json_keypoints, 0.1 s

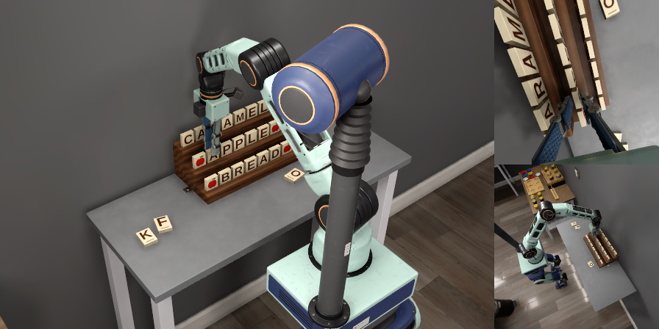R 599 -19 125, 2 1 -100, -100 -2 -2, 22. Base. Camera -667 789 1245, 63 -47 -62, -59 -80 0
{"arm": {"points": [596.5, -21.0, 245.2, 619.6, -19.0, 125.6, 577.7, -19.8, 124.9]}, "base": [0.0, 0.0, 0.000]}

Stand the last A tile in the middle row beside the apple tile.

{"arm": {"points": [585.7, -20.4, 272.1, 608.6, -17.0, 152.5, 566.9, -20.1, 151.8]}, "base": [0.0, -0.2, 0.000]}
